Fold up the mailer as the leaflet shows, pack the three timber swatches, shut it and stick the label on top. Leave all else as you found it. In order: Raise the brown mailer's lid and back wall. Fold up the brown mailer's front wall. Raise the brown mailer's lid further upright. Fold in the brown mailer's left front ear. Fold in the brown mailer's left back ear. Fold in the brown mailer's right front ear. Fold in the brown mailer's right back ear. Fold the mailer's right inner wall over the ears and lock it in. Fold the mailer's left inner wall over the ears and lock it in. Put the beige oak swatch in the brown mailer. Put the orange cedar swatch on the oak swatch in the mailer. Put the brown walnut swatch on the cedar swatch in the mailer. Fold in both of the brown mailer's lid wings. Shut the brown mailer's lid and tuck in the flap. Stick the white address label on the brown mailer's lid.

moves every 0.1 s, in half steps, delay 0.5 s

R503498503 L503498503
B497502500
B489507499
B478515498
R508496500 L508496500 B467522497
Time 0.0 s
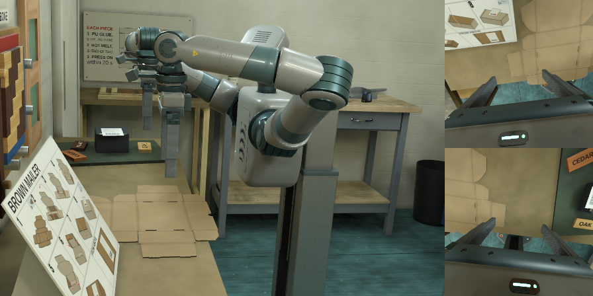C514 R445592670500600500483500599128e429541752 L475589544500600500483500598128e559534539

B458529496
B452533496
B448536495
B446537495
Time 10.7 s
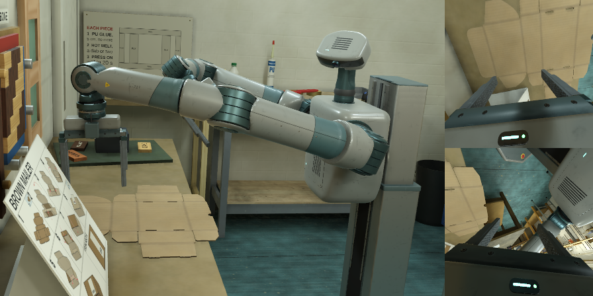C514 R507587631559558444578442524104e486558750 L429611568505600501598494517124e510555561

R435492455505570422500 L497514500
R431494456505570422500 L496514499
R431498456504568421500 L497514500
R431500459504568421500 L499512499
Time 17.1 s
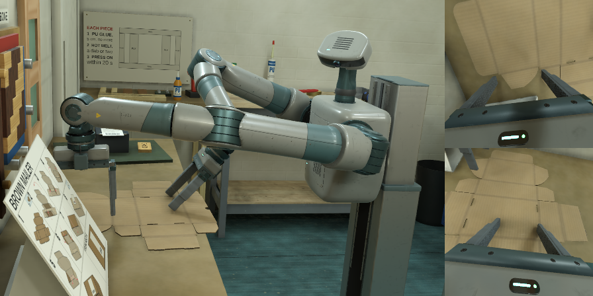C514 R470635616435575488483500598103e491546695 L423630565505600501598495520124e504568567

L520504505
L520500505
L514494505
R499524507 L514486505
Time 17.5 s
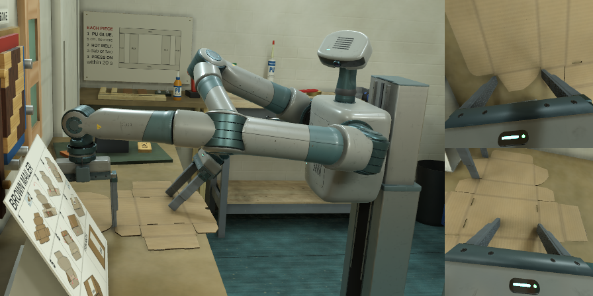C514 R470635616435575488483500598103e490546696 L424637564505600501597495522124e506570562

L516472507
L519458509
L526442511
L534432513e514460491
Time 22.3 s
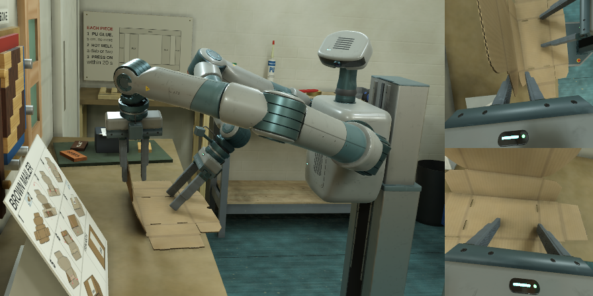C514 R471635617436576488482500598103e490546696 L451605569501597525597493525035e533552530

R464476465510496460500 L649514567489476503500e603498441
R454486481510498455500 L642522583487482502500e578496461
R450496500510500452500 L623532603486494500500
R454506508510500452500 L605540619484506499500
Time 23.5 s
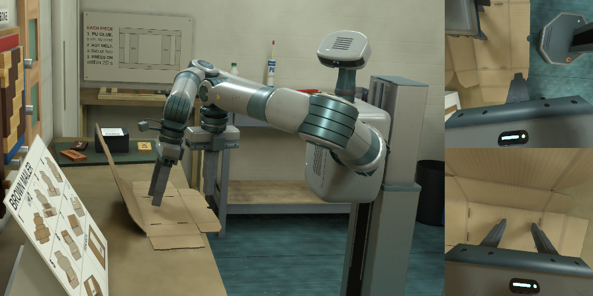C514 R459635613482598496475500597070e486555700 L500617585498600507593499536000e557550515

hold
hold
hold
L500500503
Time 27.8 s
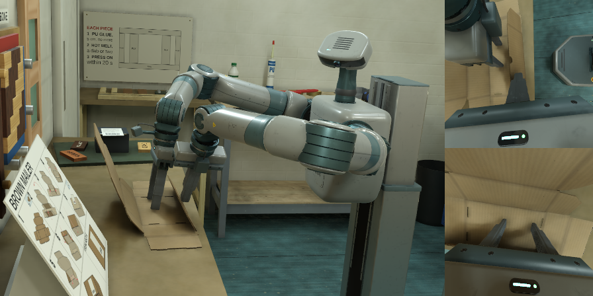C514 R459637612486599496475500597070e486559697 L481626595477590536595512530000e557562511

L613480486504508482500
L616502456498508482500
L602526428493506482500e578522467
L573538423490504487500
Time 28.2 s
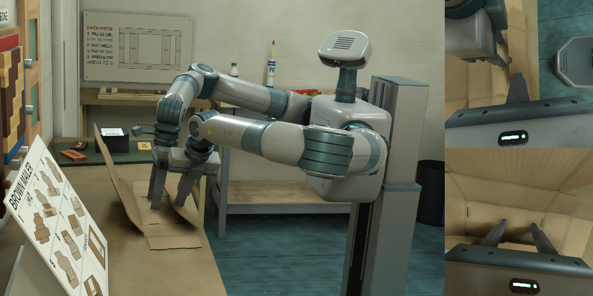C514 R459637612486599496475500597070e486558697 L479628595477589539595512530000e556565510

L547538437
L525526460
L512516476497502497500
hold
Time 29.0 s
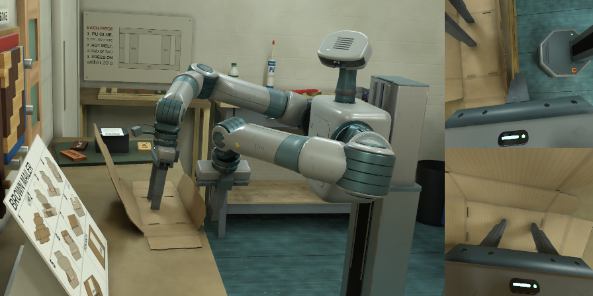C514 R459637612486599496475500597070e486558698 L503632581490592537597500525000e575570502

L505440472497500500500
L493406446493500499500
R504512504 L474392428486500497540
R504492504 L440396415476500493540e450440527
R506472503 L409412410467500491540e420428540
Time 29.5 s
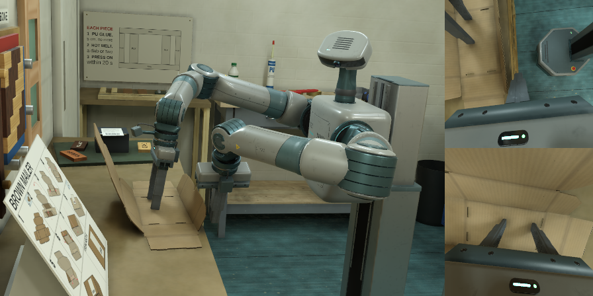C514 R459637612486599496475500597070e486558697 L503633580491592537597500525000e576571502

R513466501497500511500 L381432416469500489540e392428555
R520470500493500524534 L364448431476500491540e381440563
R534484496491500541500 L353462445487500493533e371458571
R541492495487500551500 L346472455494500494500e366472579
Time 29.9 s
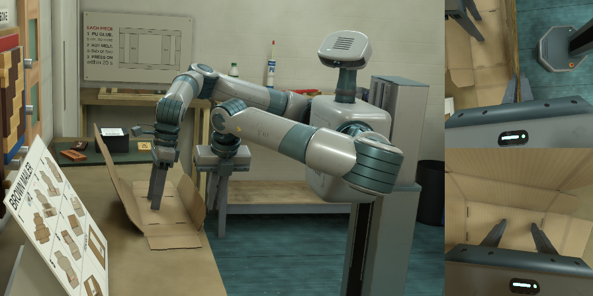C514 R459637612486599496475500597070e486558698 L501619571491594533597500525024e577568502

R548492493484500557500 L342480468497500494500e362480592
R549492495484500557500 L344482484e358486605
R547490495486500550500 L359488529e364492611
R538492495487500540500 L380494573497500500500e379494612
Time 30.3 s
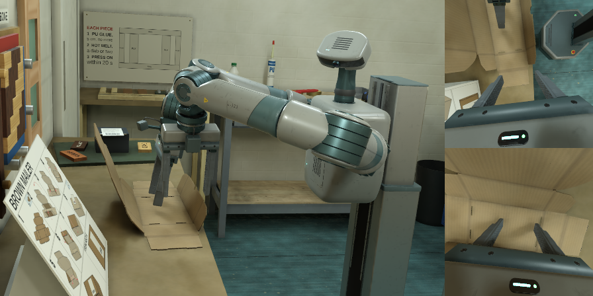C514 R461633612479598495475499597101e487554699 L482608557497598519597498525103e563557509

R524504498492500526500 L414498598e407496594
R513520501 L447500599e436498569
R507532501 L483506573500498506500e481504520
R504534501 L512514548506498508460e518510478
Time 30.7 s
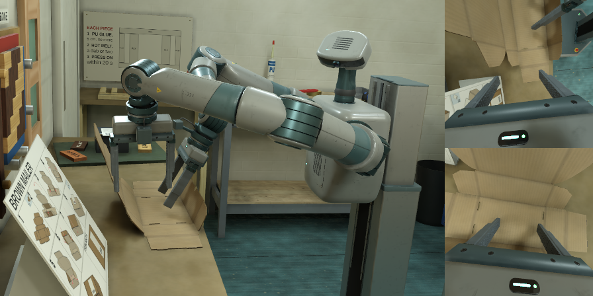C514 R468632611450586488476499597104e491544698 L457604552501598519597495524110e542553523

R503528500 L532520528509498511460
R501524501 L539522520510500513460
R501526501 L529518514507500510460
L516512510504500504460
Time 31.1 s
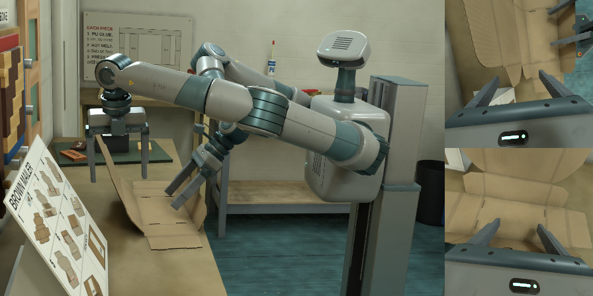C514 R471633610438577485476500597104e494541693 L443604566501598518597494524110e526551538

L504504504503500500460
hold
hold
L499498501
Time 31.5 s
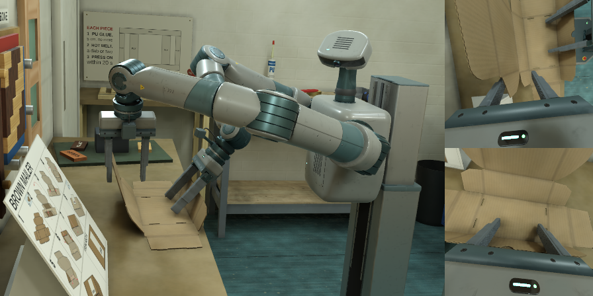C514 R471635610436575484476500597103e493543692 L448606571495598521597500525056e530552533

hold
hold
hold
hold
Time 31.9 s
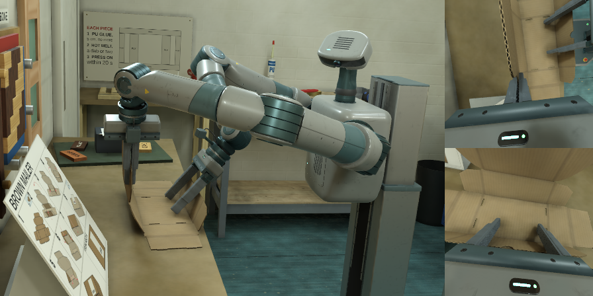C514 R471635610436575484476500597103e493543692 L449608572495597523597500525003e533554530

L499498499
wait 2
L518488504500500506500
L543480510499502510500
L568478515498502517500
L584486519496502521500e585492437
L594504521494500530500e602500428
L602520523492500537500
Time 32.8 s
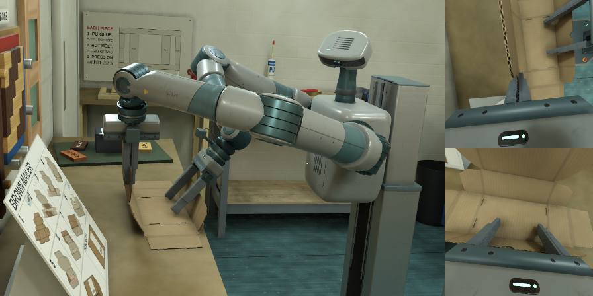C514 R471635610436575484476500597103e493543692 L449608572495597523597499525003e532554531

L604544525490502545500
L600564523488502547500
L577560518492502537500
L545546510
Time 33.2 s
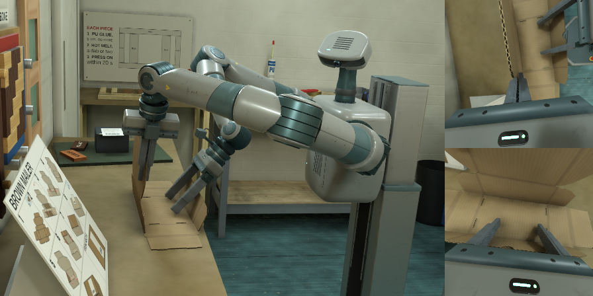C514 R471635610436575484476500597103e493543692 L458606574485597520596510524003e541553523

hold
L510518501503504494500
hold
hold
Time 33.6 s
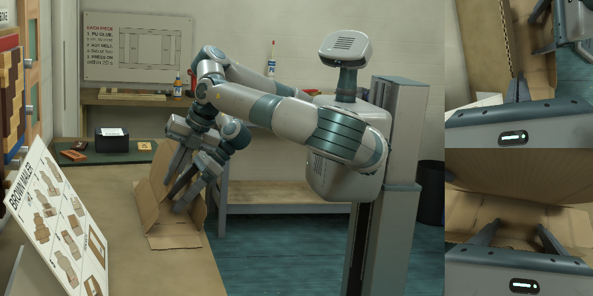C514 R472635610436575484475500597103e493544692 L474611578458590513590538523003e560556511

hold
L500514497507502479500
L496516496511502469500
L496514496509502470500
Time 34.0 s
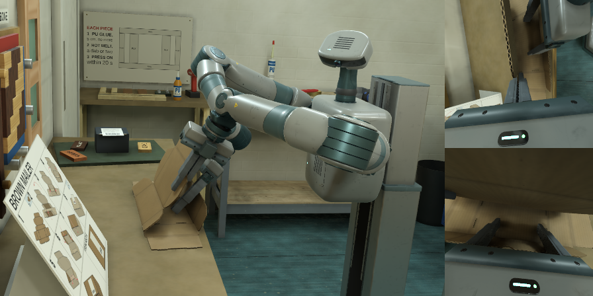C514 R472635610436575484475500597103e493544692 L477614579451587511586546522003e565560508

L496512496507502479500
L479488491505502483500e476482516
L454462484505502480500
L426450479507500476500
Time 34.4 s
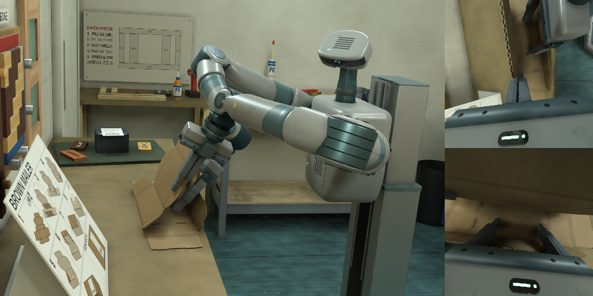C514 R472635610436575484475500597103e493544692 L477614579457589513589540522003e564559508

L409452474508500474500
L402470472508500469500
L402484472510500463532
L412496465509498462500
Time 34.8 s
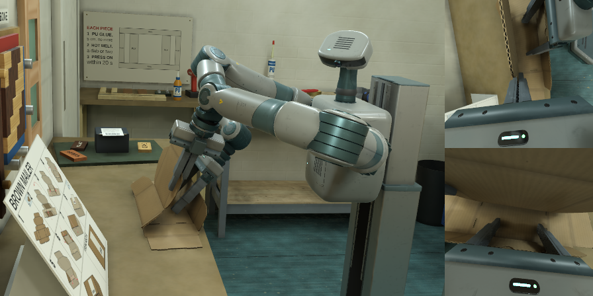C514 R472635610436575484475500597103e493544692 L475612578465593516592531523003e561558510

L424502461509498462500e387504592
L445504445506500467500e411508578
L480504414504500479500e457512536
R501520501 L522504393e512514484
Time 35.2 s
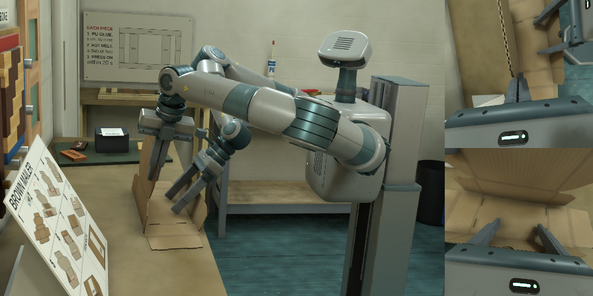C514 R472635610436575484475500597103e493543692 L461605574481596520596514523005e549553518

R501504501 L570506401501500501500e572512430
R494492503504502490500 L605508434500500508466
R480482506508502477500 L630510480500500511500
R462478511511502466467 L643510515500500511500
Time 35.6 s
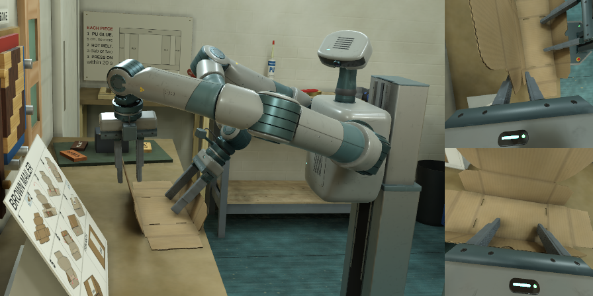C514 R472635610436575484475500597103e493543692 L449605567502597525597492524035e531553532

R449480512510502457500 L648510536500500511500e634524418
R447488515509502453500 L647514546503500511500e627528431
R449498512510500452500 L643522556507500510500e619532442
R461508509510500452500 L637532568511500505500
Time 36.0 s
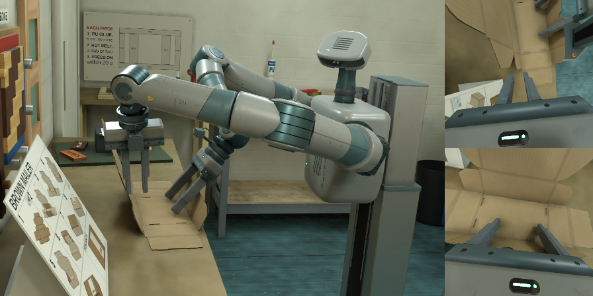C514 R471635610438577485476500597104e493543692 L459607552502597526597492524012e538555525

R473518505510500452500 L629540582516500504500
R486524503509500459500 L608554590517500502500
R496528502506500473500 L571576593
R501526501 L533590584508502500500
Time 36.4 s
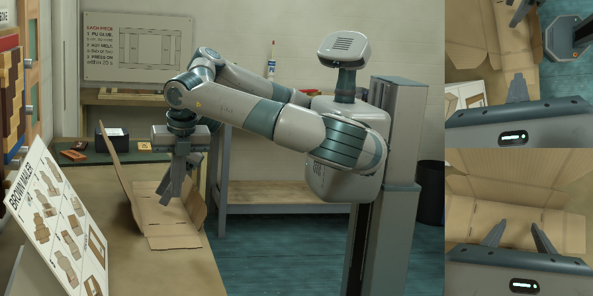C514 R462632612461592492477499597070e489547700 L485610558493596526597500524000e566560507

R501522501 L501584565506502500500e472518503
R502516504 L487566543e469508506
R502518504500500500500 L485542522
L489524512
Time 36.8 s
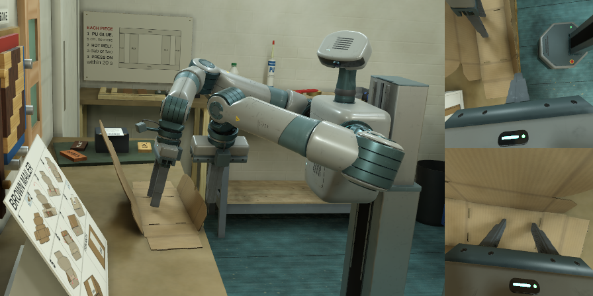C514 R459635612483598496477500597070e487554698 L502616569490594533597501524000e578566502

hold
hold
hold
hold
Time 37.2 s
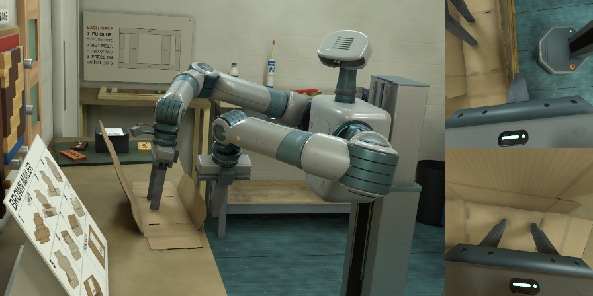C514 R459637612486599497477500597070e486557697 L503629579491593536597501524000e576569502

hold
hold
hold
L502498504
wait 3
L481490476501500499500
L459480456
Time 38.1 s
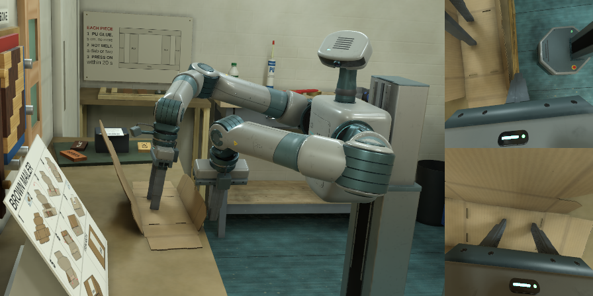C514 R459637612486599497477500597070e486558697 L502631579491593536597501524000e574570502

L440472453
L431472470
L426480502
L424492527
L430502550e423478534
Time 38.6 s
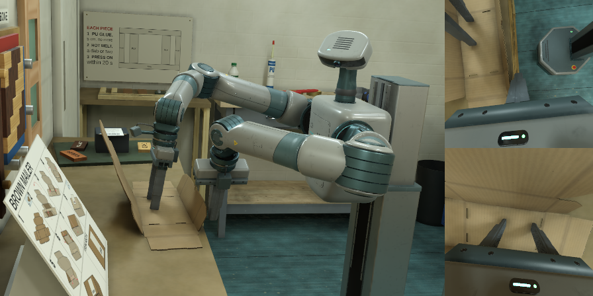C514 R459637612486599497477500597070e486558697 L501631579491593536597500524000e574570502

L443512562
L468518569
L493520571500498500500
L514520566
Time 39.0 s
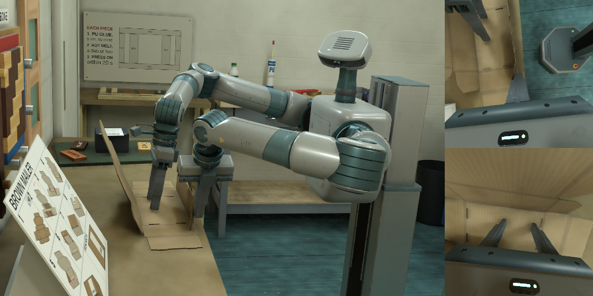C514 R459637612486599497477500597070e486558697 L491627573492593537597499523000e569568504

L525518555
L523514536
L515504517
L504480498
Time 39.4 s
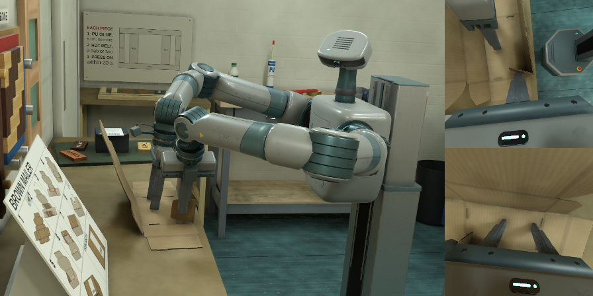C514 R459637612486599497477500597070e486557697 L481628582492593536597499523000e557565510

L498456482e514482497
L488434461499498504500
L477428440497496509500
L463444417496492518500
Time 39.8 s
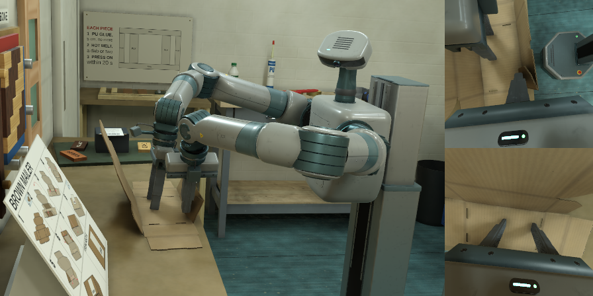C514 R459637612486599497477500597070e486557697 L484632591492593536597499524000e554565511

L450470402494490527500
L441490391491486533500
L438502388491486536500e556524473
L437504387490484537500
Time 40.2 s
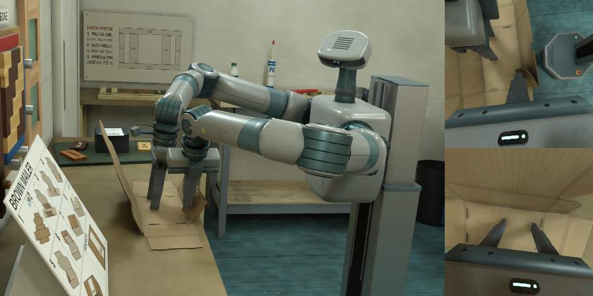C514 R459637612486599497477500597070e486557697 L484627589491593536597500524000e556563511

L432506388491486536500
L416516403492488526500
L394530420
L374540452502496507500e417508529
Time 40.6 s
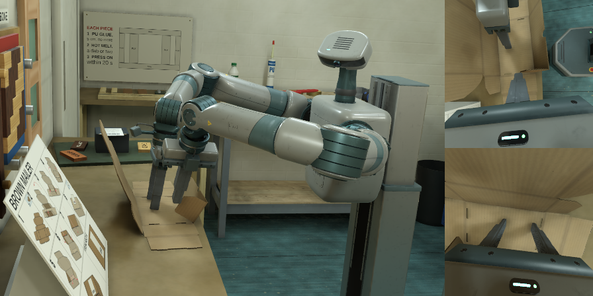C514 R459637612486599497477500597070e486557697 L477620574478592533595513529000e564564507

L368542485504500504500
L389536535509500505500
L421526577509500505500
L479514588503498503500
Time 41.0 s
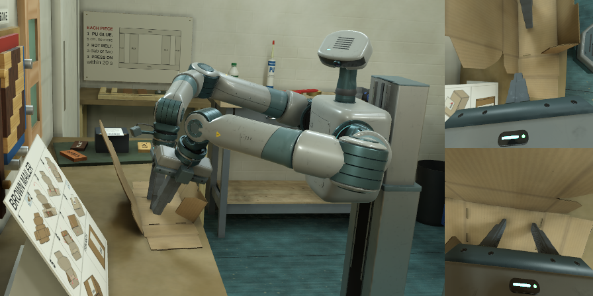C514 R459637612486599497477500597070e486557697 L466621556458587527588531535000e571569504

L530504573497498500500e496488504
L567498542491500497500e531482488
L584492519491500497500e546484481
L581486514493500499500
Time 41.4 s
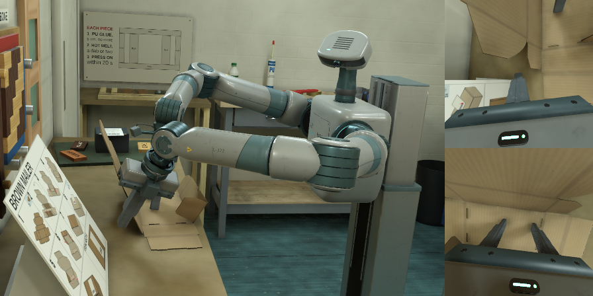C514 R459637612487599497477500597070e486557697 L446628551456585528587533537000e557570509

L575486520
L564488537
L554490557
L537502577500502497500
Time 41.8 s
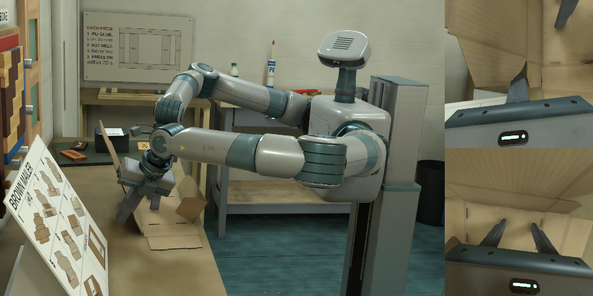C514 R459637612486599497477500597070e486557697 L448629563455585527586534537000e557568509

L519512593
L494522596e443486528
L474528594
R501520496 L458528567
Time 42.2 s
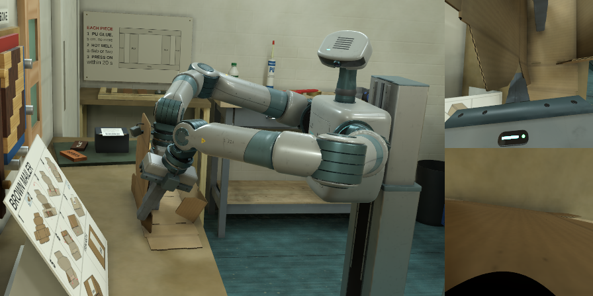C514 R459637612486599497477500597070e486557697 L458627565455586525586535537000e563568507

L453526549
L464520535
L481510523
L503492511
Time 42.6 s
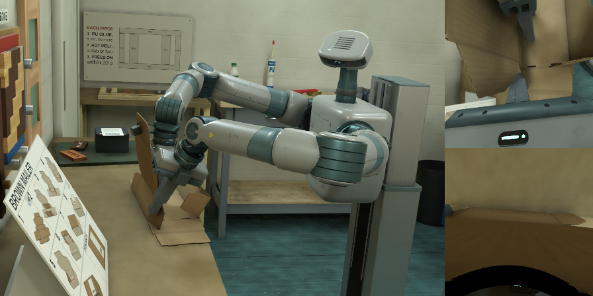C514 R459636613487599496476501597068e486558699 L463628575454586524586535537000e561567508

L523468505496500499500
L547438498493502493500
L563410492487504485500e521444504
L565412487478506471500
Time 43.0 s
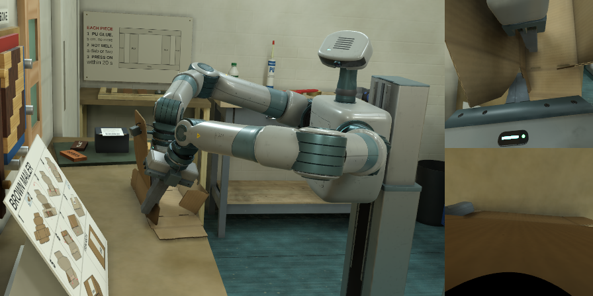C514 R458637613486599497477500597069e486558697 L457630583456586526587534537000e552566512

L555430486472508457500
L542452485468510447500
L535466484468510444500
L529480487472508451500
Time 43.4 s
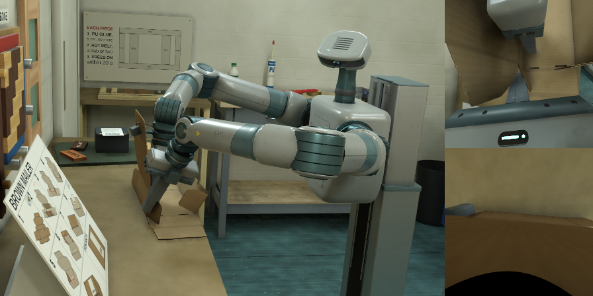C514 R458637613487599496477500597070e486557698 L459628583457587525587533536000e553565512

L522492491479506464540
L514502494485504478540
L508504497491502489540
L504504498494500494540
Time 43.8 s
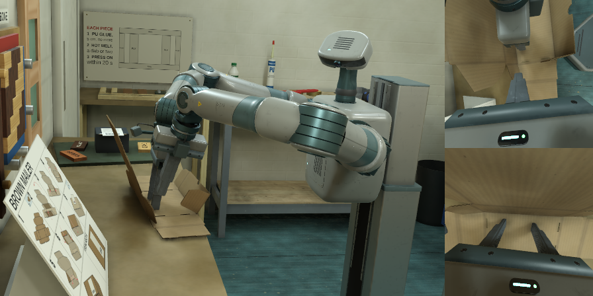C514 R459637613487599497476500597070e486558697 L468616580475596514593520530000e551554517

L501502499497500497540
L500500500499500499540
L499500501500500500532
hold
